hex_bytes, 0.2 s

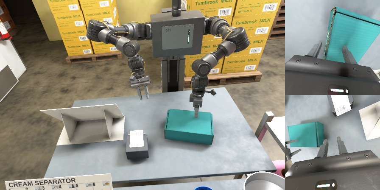R -54 684 815, 14 89 -43, -98 19 7, 30. L 252 803 783, -3 99 -14, -23 -14 -96, 66. Base. Camera 1685, -6 63 77, 100 9 0

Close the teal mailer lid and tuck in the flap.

800800800800800800BAE7FE7F183E83381080266E800800800
